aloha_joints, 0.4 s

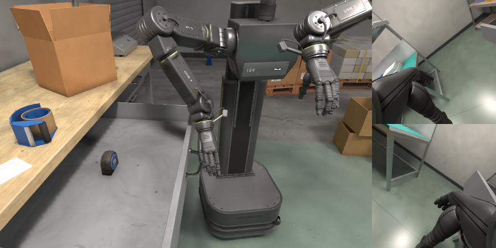R joints -55 129 8 126 3 -33 140, 441 -269 774, 2 22 -97, 99 -12 -1, 81, tips 13 -10 103, 18 89 104, 3 90 105, -11 90 102, -22 88 86. L joints 125 10 -112 95 85 -68 87, 531 -44 1024, 0 0 -100, -100 0 0, 81, tips 13 10 103, 18 -89 104, 3 -90 105, -11 -90 102, -24 -88 86. Torso joints 638. Camera 1094 -442 1304, -86 10 -49, 11 99 0
[2.178, 0.174, -1.955, 1.664, 1.490, -1.187, 1.513, 1.00, 0.013, 0.010, 0.103, 0.018, -0.089, 0.104, 0.003, -0.090, 0.105, -0.011, -0.090, 0.102, -0.024, -0.088, 0.086, -0.959, 2.253, 0.143, 2.200, 0.056, -0.583, 2.436, 1.00, 0.013, -0.010, 0.103, 0.018, 0.089, 0.104, 0.003, 0.090, 0.105, -0.011, 0.090, 0.102, -0.022, 0.088, 0.086, 0.638]

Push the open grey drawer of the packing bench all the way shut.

[2.178, 0.172, -1.954, 1.662, 1.491, -1.187, 1.513, 1.00, 0.013, 0.010, 0.103, 0.018, -0.089, 0.104, 0.003, -0.090, 0.105, -0.011, -0.090, 0.102, -0.024, -0.088, 0.086, -0.797, 2.142, -0.088, 2.183, -0.011, -0.580, 2.409, 1.00, 0.013, -0.010, 0.103, 0.018, 0.089, 0.104, 0.003, 0.090, 0.105, -0.011, 0.090, 0.102, -0.025, 0.088, 0.085, 0.638]
